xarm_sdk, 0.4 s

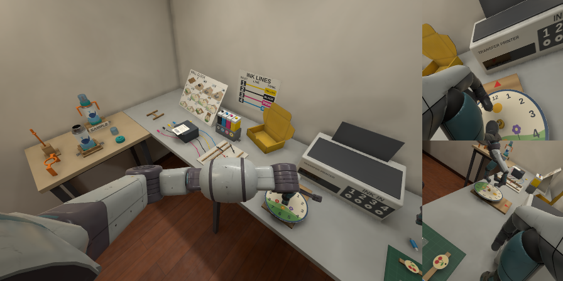R 654 -558 137, -11 4 -99, 18 98 2, 27, tips 22 25 153, 22 90 155, 9 54 93. L 628 -113 74, -3 -13 -99, -99 14 1, 10, tips 24 -36 133, 26 -78 135, 8 -54 93. Base. Camera 150 33 718, 69 29 -66, 39 -92 0
right.set_servo_cartesian([653.8, -557.8, 137.4, 179.1, -6.7, 169.9])
right.set_gripper_position(192)
right.move_thumb(21.6, 25.0, 153.4)
right.move_index(21.8, 90.4, 154.8)
right.move_middle(9.0, 54.0, 92.7)
left.set_servo_cartesian([627.6, -113.4, 74.1, 179.2, -7.4, -97.7])
left.set_gripper_position(70)
left.move_thumb(24.1, -35.9, 133.2)
left.move_index(26.2, -77.9, 135.4)
left.move_middle(8.5, -54.5, 93.1)
base.move(0.0, 0.0, 0.0)

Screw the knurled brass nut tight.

right.set_servo_cartesian([653.8, -557.9, 137.1, 179.1, -6.7, 169.9])
right.set_gripper_position(193)
right.move_thumb(21.7, 24.9, 153.4)
right.move_index(21.7, 90.2, 154.8)
right.move_middle(8.9, 54.0, 92.8)
left.set_servo_cartesian([627.5, -112.8, 70.5, 179.6, -7.2, -80.0])
left.set_gripper_position(65)
left.move_thumb(24.1, -37.5, 132.8)
left.move_index(26.1, -79.3, 135.5)
left.move_middle(8.4, -54.5, 92.9)
base.move(-0.1, -0.1, 0.0)
